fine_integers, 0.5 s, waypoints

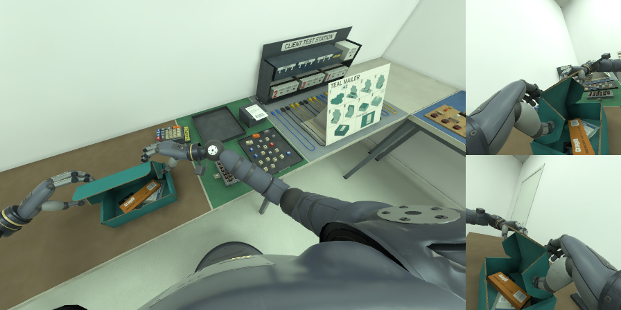R 472 174 962, -3 77 -64, 41 59 70, 48, tips 15 15 124, 21 79 125, 4 78 125, -12 79 122, -27 81 109. L 432 371 962, 27 -73 -63, -60 39 -70, 49, tips 15 -15 124, 21 -79 125, 4 -78 125, -13 -79 122, -27 -81 109. Base. Head -15 54. Camera 121 -19 1426, 57 -15 -81, -26 -97 0
47153,17362,96178,-5423,-26146,-12235,4820,1484,1532,12441,2065,7882,12540,393,7822,12545,-1229,7890,12189,-2698,8114,10949,43240,37120,96219,10870,-25853,13244,4854,1470,-1502,12414,2085,-7889,12525,398,-7821,12502,-1254,-7882,12158,-2737,-8116,10911,0,0,0,-2606,9427

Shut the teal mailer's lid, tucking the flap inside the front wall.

44871,17270,92863,-4355,-28484,-13272,4711,1521,1555,12449,2164,7782,12540,390,7837,12545,-1232,7871,12187,-2703,8109,10949,41118,36377,92884,10205,-28658,13614,4699,1570,-1599,12514,2088,-7862,12521,395,-7887,12502,-1257,-7863,12155,-2743,-8097,10914,-12,0,-3,-2598,9425
